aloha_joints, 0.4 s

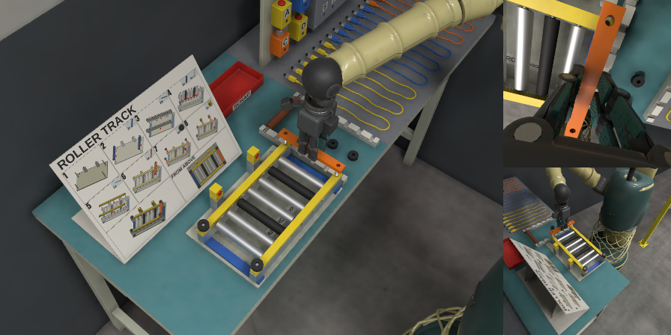R joints 136 37 59 107 -56 -80 69, 669 -119 112, 0 0 -100, -19 -98 0, 21. Torso joints 405. Base. Camera 424 652 1151, 27 -51 -82, -88 -47 0
[2.369, 0.638, 1.026, 1.874, -0.977, -1.398, 1.198, 0.19, 0.405, 0.000, 0.000, 0.000]

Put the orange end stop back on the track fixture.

[2.366, 0.640, 1.018, 1.882, -0.983, -1.386, 1.201, 0.10, 0.405, 0.000, 0.000, 0.000]
